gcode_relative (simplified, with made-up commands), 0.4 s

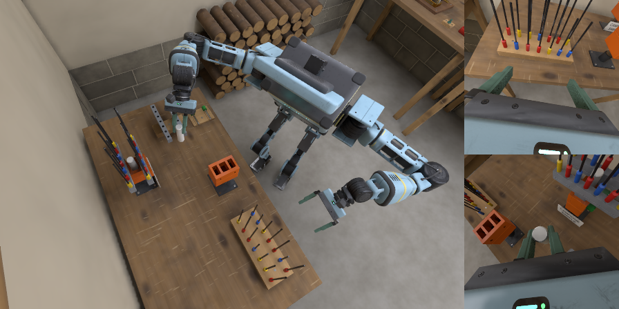R 610 -284 1016, 56 35 -75, 53 -85 0, 26. L 514 312 894, 72 -38 -57, -47 -88 0, 110. Base. Camera 948 182 1876, -40 -25 -88, -63 78 7

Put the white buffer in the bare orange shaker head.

T1 G91 G1 X-11.1 Y92.9 Z12.5 A0.1 B-0.4 C1.2 S0.0
